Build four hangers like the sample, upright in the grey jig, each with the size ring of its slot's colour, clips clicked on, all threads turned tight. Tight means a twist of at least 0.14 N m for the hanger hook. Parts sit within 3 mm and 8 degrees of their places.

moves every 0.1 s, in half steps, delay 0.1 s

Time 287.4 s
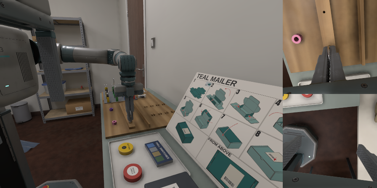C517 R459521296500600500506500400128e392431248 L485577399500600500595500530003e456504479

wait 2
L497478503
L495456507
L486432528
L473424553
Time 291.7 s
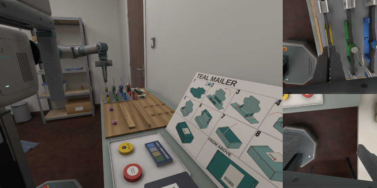C517 R459521297500600500506500400128e393431249 L425554520500600500595500530003e349494556

L503504477
L505506470
L504506474
L502506483
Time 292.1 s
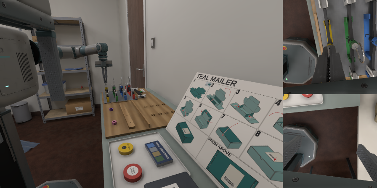C517 R459521297500600500506500400128e393431249 L426555517500600500595500530003e351494556

L500508492
L497508497
L498508498
L498508500
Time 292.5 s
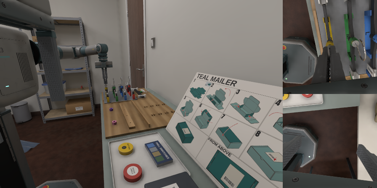C517 R459521297500600500506500400128e393431249 L426557515500600500595500530003e352494556

L498506500
L498504498
hold
hold
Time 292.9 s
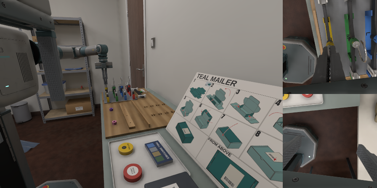C517 R459521297500600500506500400128e393431249 L426557516500600500595500530003e351494556

L500500498500546500500
L500498498502592500500
L500498498502628500500
L498498498502640500500
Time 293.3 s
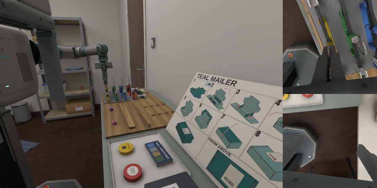C517 R459521297500600500506500400128e393431249 L426557516500600500600500501003e351494556

L498498498502642500500
L498498498500644500500
L498498498500644500500
L498498498500644500500
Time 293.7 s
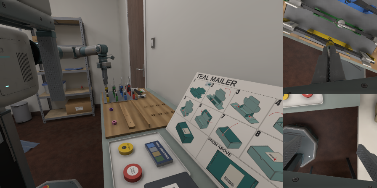C517 R459521297500600500506500400128e393431249 L426558516500600500569500427003e351494556

L498498498500644500500
L498498498500638500500
L500498498500612500500
L500498498500580500540
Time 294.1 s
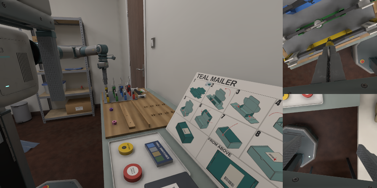C517 R459521297500600500506500400128e393431249 L426558516500600500495500400003e352494556

L498498498500546498540
L498498498500522498540
L498498498500506500520
hold
